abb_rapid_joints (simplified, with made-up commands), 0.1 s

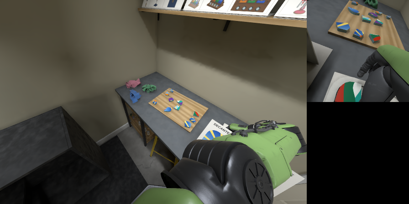R joints -56 63 29 69 74, 35 -662 60, 1 22 -98, 100 -8 0, 40, tips 15 8 125, 15 84 125, 6 43 74, -10 40 65. Torso joints 792. Base. Head -40 45. Camera 112 -57 732, 54 -45 -71, -64 -77 0
MoveAbsJ [-55.6,63.3,28.9,69.1,74.3], v10, fine, tool0;
g_MoveTo 40.4;
Set_thumb [15.0,8.1,124.6];
Set_index [15.4,83.7,125.4];
Set_middle [6.1,43.2,73.6];
Set_ring [-9.9,39.8,65.4];
Set_torso [791.9];
Set_base [0.0,0.0,0.0];
Set_head [-40.0,45.0];

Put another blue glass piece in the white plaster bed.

MoveAbsJ [-55.7,63.5,28.8,69.4,74.5], v20, fine, tool0;
g_MoveTo 39.5;
Set_thumb [15.0,9.1,124.6];
Set_index [15.4,83.9,125.4];
Set_middle [6.1,43.3,73.8];
Set_ring [-9.9,39.8,66.1];
Set_base [0.0,0.2,0.0];
Set_head [-39.8,45.0];
